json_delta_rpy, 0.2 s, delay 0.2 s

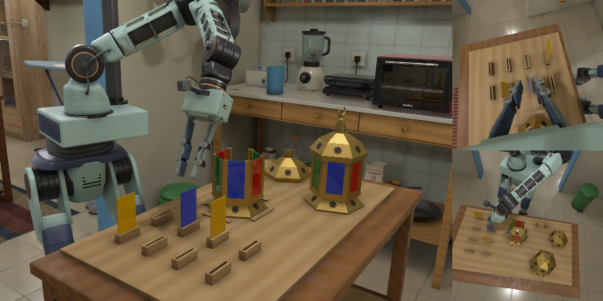R 521 37 167, 16 -45 -88, -94 -35 0, 28. Camera 1311 -483 480, -75 60 -28, 62 79 2

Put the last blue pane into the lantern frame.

{"arm": {"position": {"x": -0.1, "y": 0.2, "z": -2.8}, "rotation": {"roll": 0.0, "pitch": 0.0, "yaw": -0.6}}}
